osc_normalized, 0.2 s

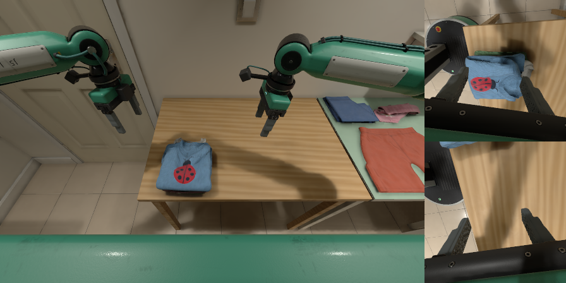R 504 -157 260, -8 11 -99, 100 0 -8, 78. L 503 254 275, -14 -10 -99, 96 -26 -11, 80. Base. Head 0 53. Camera 130 0 659, 60 0 -80, 0 -100 0

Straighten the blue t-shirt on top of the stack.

done
